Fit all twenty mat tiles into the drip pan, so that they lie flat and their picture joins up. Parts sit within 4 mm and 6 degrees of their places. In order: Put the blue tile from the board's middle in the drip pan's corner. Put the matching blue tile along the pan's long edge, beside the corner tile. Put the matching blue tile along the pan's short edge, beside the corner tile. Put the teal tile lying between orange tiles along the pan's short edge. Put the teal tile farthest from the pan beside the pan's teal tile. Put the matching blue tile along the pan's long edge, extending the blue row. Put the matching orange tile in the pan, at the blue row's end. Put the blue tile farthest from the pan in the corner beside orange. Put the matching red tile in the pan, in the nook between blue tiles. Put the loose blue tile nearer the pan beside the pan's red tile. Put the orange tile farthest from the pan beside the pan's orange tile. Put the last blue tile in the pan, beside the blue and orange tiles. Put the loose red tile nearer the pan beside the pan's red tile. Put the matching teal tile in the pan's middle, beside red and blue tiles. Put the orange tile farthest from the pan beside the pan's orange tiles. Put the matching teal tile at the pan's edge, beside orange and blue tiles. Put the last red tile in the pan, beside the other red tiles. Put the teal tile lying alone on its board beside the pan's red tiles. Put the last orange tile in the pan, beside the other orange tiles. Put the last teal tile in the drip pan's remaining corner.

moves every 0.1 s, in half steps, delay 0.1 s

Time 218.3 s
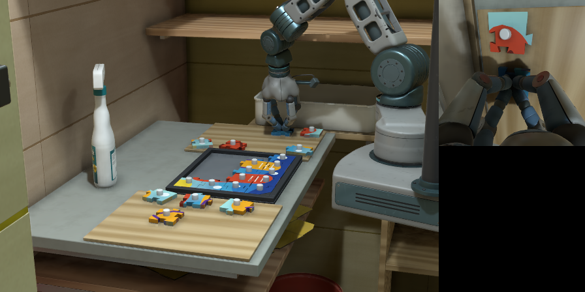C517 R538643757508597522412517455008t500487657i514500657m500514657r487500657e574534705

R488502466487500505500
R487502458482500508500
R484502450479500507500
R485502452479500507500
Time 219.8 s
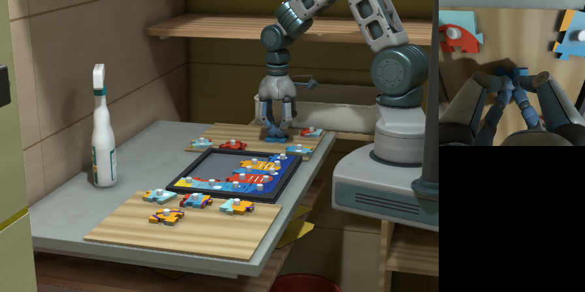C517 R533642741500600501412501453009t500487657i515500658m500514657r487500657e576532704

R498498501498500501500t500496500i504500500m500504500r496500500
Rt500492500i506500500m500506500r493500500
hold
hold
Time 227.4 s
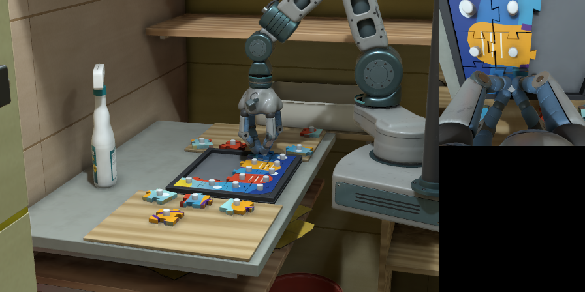C517 R519641697501600500454500589009t500486657i513500657m500514657r485500657e569526686

R500510500
Ri487500493m501489494
Rm501489494r509500496
Rt500508496m502489495
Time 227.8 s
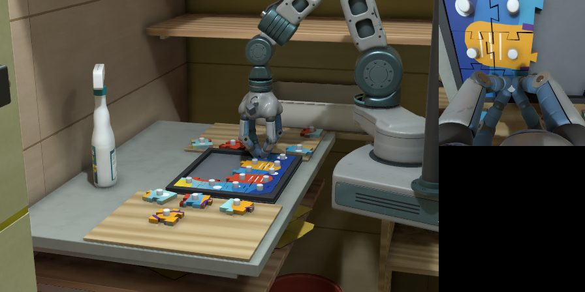C517 R519643697501600500454500589009t500486657i513500657m500514657r485500657e568526686

Rm502489495
Rm502489495
Rt500504498i493500497m501495497r505500498
Rt500500501i499500500m500500499r500500499
Rt500498500i502500500m500502500r498500500
Rt500496500i504500500m500504500r496500500
Rt500494500i506500500m500505500r495500500
Rt500495500i507500500m500506500
Rt500496500i506500500
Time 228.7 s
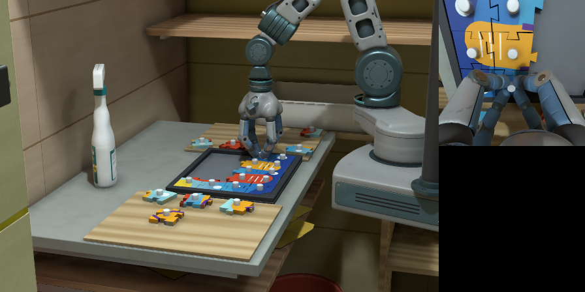C517 R519643697500600500454500589017t500482657i517500657m500518657r481500657e568526686

Rm500502500
R500494500i501500500
R500480500
R497464503t500503499i495500498m500495498r505500498
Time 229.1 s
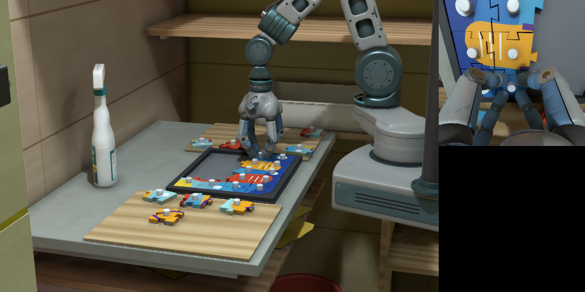C517 R519643697501600500454500589024t500478657i522500657m500521657r479500657e568526686

R494452511500504500500t500506497i490500496m500490496r510500496
R484452528500508500500t500501500i499500500m500499500r501500500
R469460550500514500500t500498502i504500502m500504502r496500502
R456472570500518500500
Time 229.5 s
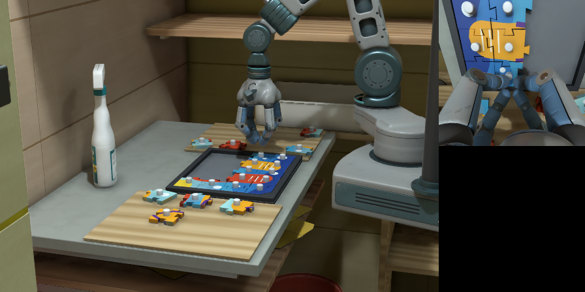C517 R518634700500600500456500590015t500482655i516500655m500515655r484500655e573525686

R448486584500522500500t500498501
R447496587500524500500
R452500578502522499500
R463502561502518499500e463524531
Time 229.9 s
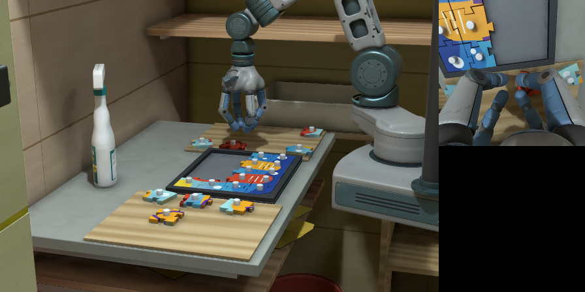C517 R508630716500600499470501595023t500479658i521500657m500521657r479500657e564528692

R477504538
R489504520501506502500
hold
hold
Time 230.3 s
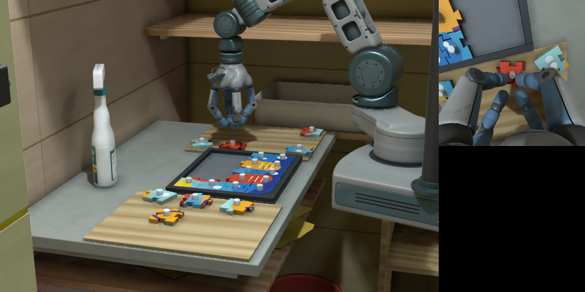C517 R502631725501600500479500598024t500478658i521500657m500521657r479500657e558531696

hold
R503518501
R503538501
R503548501
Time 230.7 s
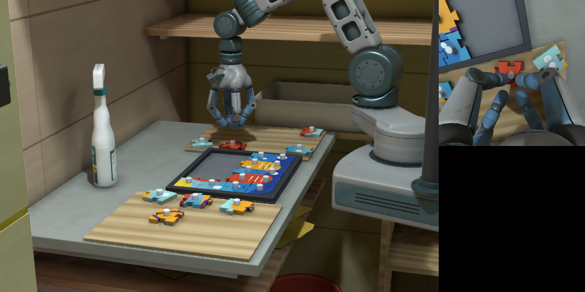C517 R502632725500600500479500598024t500478658i521500657m500521657r479500657e558532697

R500546500
R500536500
R500524500
R500514500
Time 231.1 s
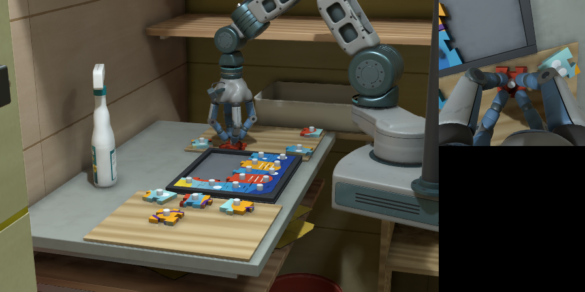C517 R502642725501600500479500598024t500478658i521500657m500521657r479500657e554534699

R502508499
hold
R500502500
R500502500t500505500i496500500m500495500r505500500
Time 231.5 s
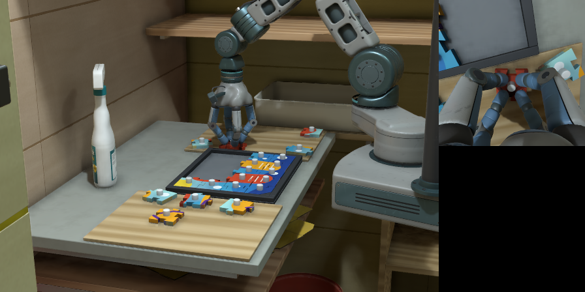C517 R502643725500600500479500598023t500479657i521500657m500521657r479500657e553535699

hold
Rt500505500i495500500m500495500r505500500
Rt500505500i495500500m500495500r505500500
Rt500505500i495500500m500495500r505500500
